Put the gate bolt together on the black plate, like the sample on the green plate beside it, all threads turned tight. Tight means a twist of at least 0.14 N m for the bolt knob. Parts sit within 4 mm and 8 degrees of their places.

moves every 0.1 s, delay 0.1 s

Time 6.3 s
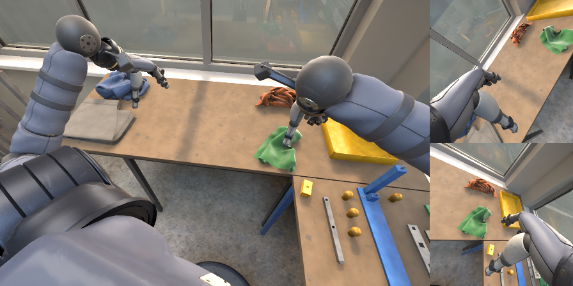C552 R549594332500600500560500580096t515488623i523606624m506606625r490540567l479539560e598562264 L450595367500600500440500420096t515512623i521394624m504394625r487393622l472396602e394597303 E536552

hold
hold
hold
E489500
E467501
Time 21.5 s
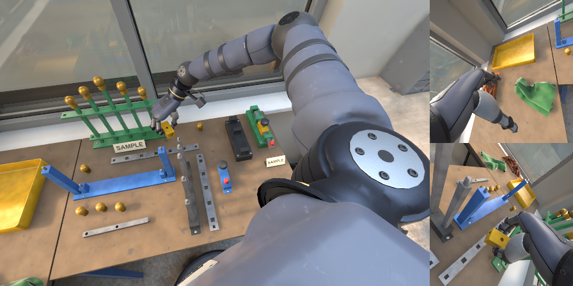C554 R455641364491600504417495445025t515527624i524567625m507568625r490542556l478542551e540554354 L353594211500600500567500426096t515512623i521394624m504394625r487393622l472396602e405596143 E458554

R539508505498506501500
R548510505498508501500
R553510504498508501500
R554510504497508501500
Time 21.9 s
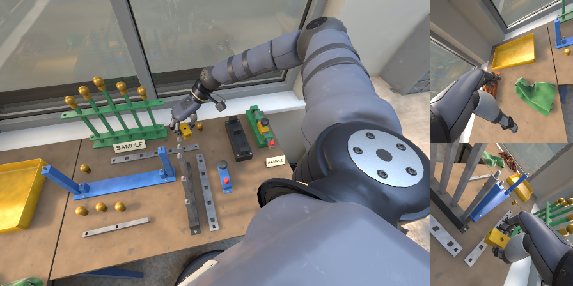C554 R473645366490599502412492454025t515527624i524567625m507568625r490542556l478542551e554556352 L353594211500600500567500426096t515512623i521394624m504394625r487393622l472396602e405596143 E458554

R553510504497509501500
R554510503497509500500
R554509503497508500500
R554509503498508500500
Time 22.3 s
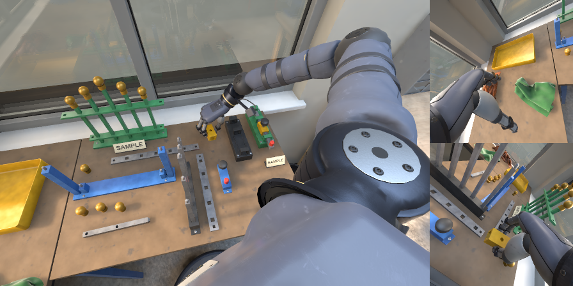C554 R497650368489599499406489466025t515527624i524567625m507568625r490542556l478542551e574558345 L353594211500600500567500426096t515512623i521394624m504394625r487393622l472396602e405596143 E458554

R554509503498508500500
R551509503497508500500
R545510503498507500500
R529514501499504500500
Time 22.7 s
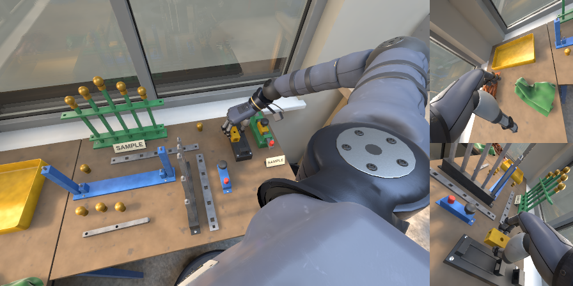C554 R519654369488599497403488479025t515527624i524567625m507568625r490542556l478542551e587558336 L353594211500600500567500426096t515512623i521394624m504394625r487393622l472396602e405596144 E458554

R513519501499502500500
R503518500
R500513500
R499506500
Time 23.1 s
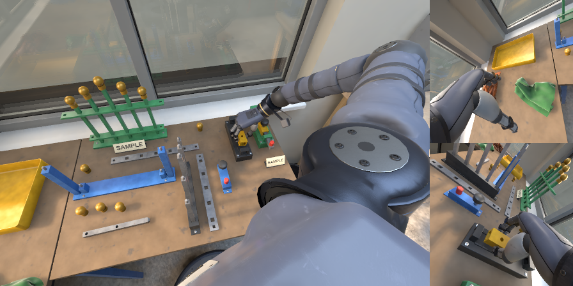C554 R525662369488599496403487481025t515527624i524567625m507568625r490542556l478542551e587560336 L353594211500600500567500426096t515512623i521394624m504394625r487393622l472396602e405596143 E458554

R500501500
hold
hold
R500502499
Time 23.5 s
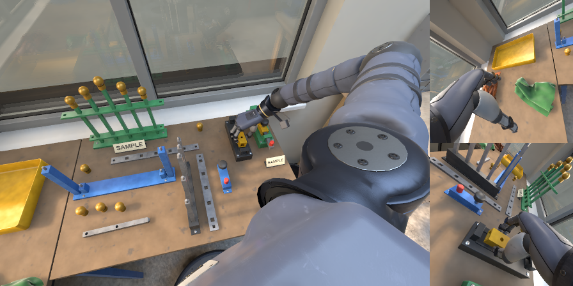C554 R525663370488599497403487481025t515527624i524567625m507568625r490542556l478542551e586560337 L353594211500600500567500426096t515512623i521394624m504394625r487393622l472396602e405596144 E458554

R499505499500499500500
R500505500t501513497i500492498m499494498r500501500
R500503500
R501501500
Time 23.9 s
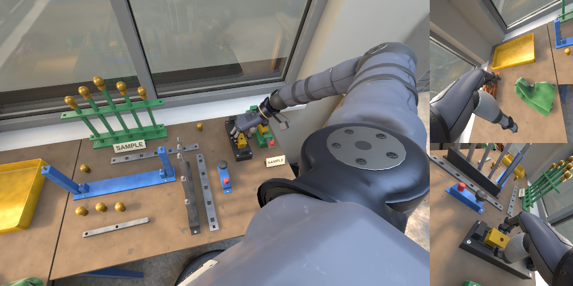C554 R525665369488599496403488480025t515527624i524567625m506568625r490543556l478542551e585561338 L353594211500600500567500426096t515512623i521394624m504394625r487393622l472396602e405596143 E458554

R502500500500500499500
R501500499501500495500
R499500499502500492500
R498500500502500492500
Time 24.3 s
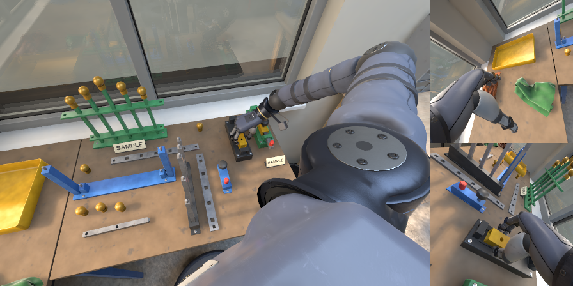C554 R525666369493600497402492480025t516527624i525567625m506568625r490543556l478542551e584561338 L353594211500600500567500426096t515512623i521394624m504394625r487393622l472396602e405596143 E458554

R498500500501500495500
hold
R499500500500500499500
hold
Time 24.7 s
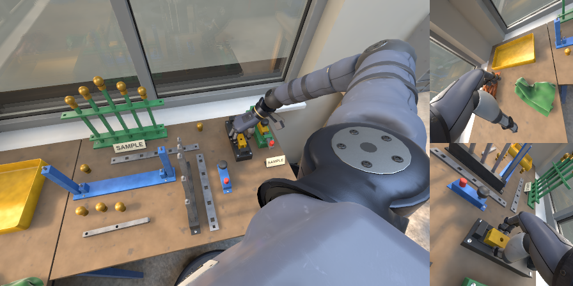C554 R525666369499600499402499480025t515527624i525567625m506568625r490543556l478542551e584560338 L353594211500600500567500426096t515512623i521394624m504394625r487393622l472396602e405596143 E458554

R500499499
hold
R500500500t501510498i499494499m500496499
Rt500503500i500498500m500499500
Rt500499500i500501500m500501500
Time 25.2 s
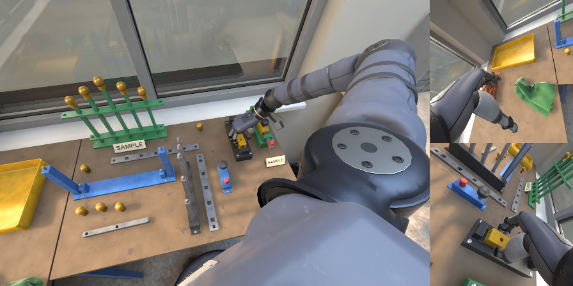C554 R525666369500600499402499480026t515527624i525567626m506568625r490543556l478542551e584560339 L353594211500600500567500426096t515512623i521394624m504394625r487393622l472396602e405596144 E458554

Rt500498500i500502500m500502500
Rt500497500i500504500m500503500
Rt500496500i500504500m500504500
Rt500495500i500505500r500498503l501498504
Rt500497500i499503500m500502500r500497504l500499503
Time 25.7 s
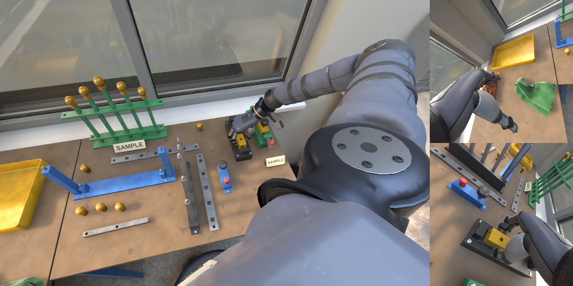C554 R525666369500600499402499480033t515523625i525571626m506571625r490543556l478542551e584560338 L353594211500600500567500426096t515512623i521394624m504394625r487393622l472396602e405596143 E458554

Rm500501500r500498506l501498506
Rl500499503
Rl500500503
Rr500500502l500500502
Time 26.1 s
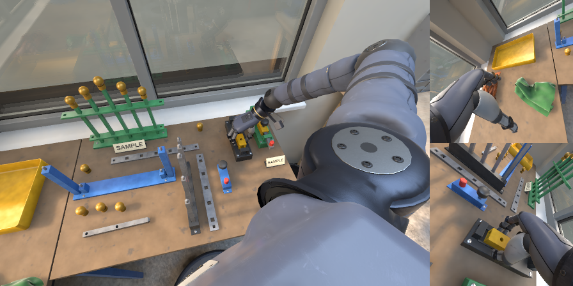C554 R525666369500600499402499480039t515520625i524574626m506573625r490540562l478539556e584560339 L353594211500600500567500426096t515512623i521394624m504394625r487393622l472396602e405596144 E458554

R500499500r500500502
R500495500r500500502
R501489500r500500502l501500501
R500481500
R497475499500499500500l501500501
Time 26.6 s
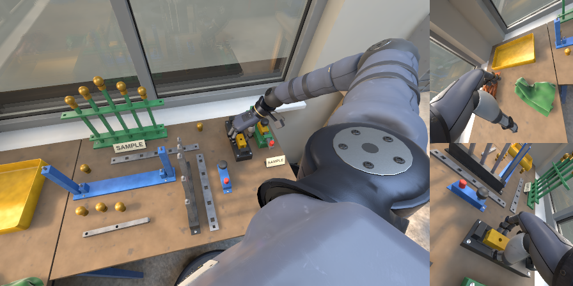C554 R525664369500600499402499480039t515520625i524574626m506573625r490540565l478539559e585559337 L353594211500600500567500426096t515512623i521394624m504394625r487393622l472396602e405596143 E458554

R482477499500495500500
R465482499500491500500
R453485499500488500500
R448487499500487500500
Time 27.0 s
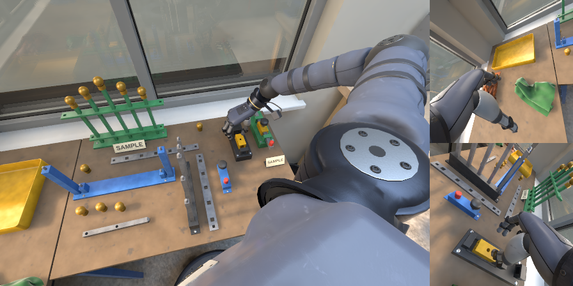C554 R517654369500600499404499473039t515520625i524574626m506573625r490540566l479539559e585558338 L353593211500600500567500426096t515512623i521394624m504394625r487393622l472396602e405596144 E458554

R448488497500487500500
R448488495500487500500
R449487493500487501500
R449486492500487501500e458497516
